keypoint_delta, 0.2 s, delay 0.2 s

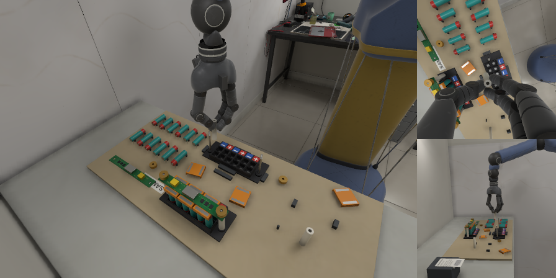R 0 354 453, 0 100 -1, 87 0 49, 0, tips 0 -13 176, 15 14 179, -15 5 176. Base. Camera 529, -3 67 74, 100 5 0

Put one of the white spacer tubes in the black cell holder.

R484499526498500502498500502t500507498i500489496m500500500 B500500500
